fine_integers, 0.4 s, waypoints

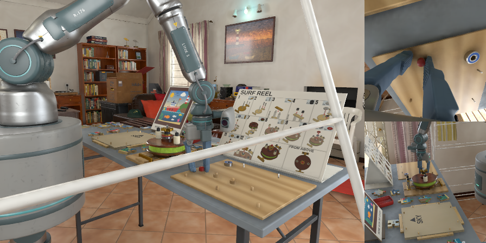R 495 -251 820, 5 -3 -100, 90 -42 6, 30. Base. Camera -56 -884 1111, 58 80 -16, 81 -59 1
49515,-25129,81998,26069,16597,499,2958,0,0,0

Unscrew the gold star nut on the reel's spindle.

49797,-25233,83972,26012,16670,627,2958,15,16,0
